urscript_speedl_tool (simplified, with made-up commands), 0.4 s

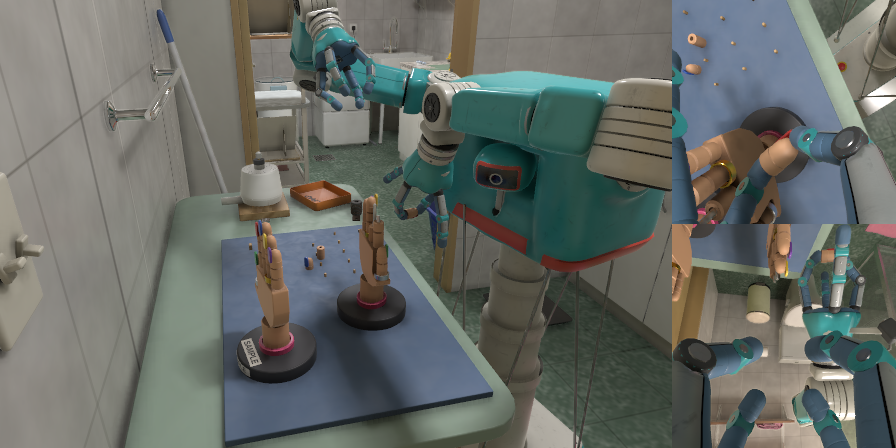R 25 139 837, 30 71 -64, 85 -50 -16, 42, tips 0 -28 123, 28 0 123, 0 28 123, -28 0 123. L 131 328 780, -17 91 37, 86 -4 50, 20, tips 0 15 123, 84 0 118, 0 -19 124, -83 0 118. Base. Camera 526, -1 41 91, 100 1 0

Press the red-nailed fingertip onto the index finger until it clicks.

right: speedl(in_tool([0.000, 0.000, 0.000, 0.00, 0.00, 0.00]), a=5)
right: rq_move(170)
right: set_thumb([0.000, 0.000, 0.000])
right: set_index([0.000, 0.000, 0.000])
right: set_middle([0.000, 0.000, 0.000])
right: set_ring([0.000, 0.000, 0.000])
left: speedl(in_tool([0.056, -0.016, -0.050, -0.06, 0.20, -0.70]), a=5)
left: rq_move(245)
left: set_thumb([0.000, 0.000, 0.000])
left: set_index([0.000, 0.000, 0.000])
left: set_middle([0.000, 0.000, 0.000])
left: set_ring([0.000, 0.000, 0.000])
set_base([0.000, 0.000, 0.000])
